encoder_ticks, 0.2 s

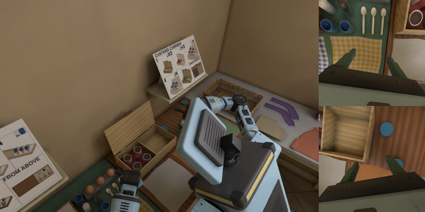R joints 134 52 -95 113 -95 75 -141, 543 -210 136, 34 15 -93, 40 -92 0, 79. L joints 112 69 -62 126 89 -98 45, 446 316 149, 21 -4 -98, -18 -98 0, 91. Torso joints 338. Base. Camera 15 581 1141, 51 -57 -65, -75 -67 0
3571,2641,972,3339,971,2897,448,79,3320,2838,1340,3485,3062,934,2562,91,338,0,0,2048

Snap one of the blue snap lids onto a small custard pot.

3556,2705,970,3351,961,2887,413,79,3319,2838,1339,3485,3061,934,2562,91,338,0,0,2048
